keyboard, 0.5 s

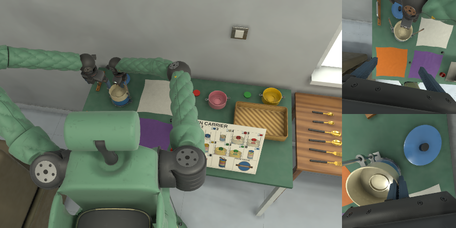R -387 1594 1170, 0 100 0, 35 0 94, 3. L -451 1324 987, 4 99 13, 95 0 -30, 110. Base. Camera 1672, -4 86 51, 100 5 0

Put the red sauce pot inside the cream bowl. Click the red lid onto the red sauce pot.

R> z27
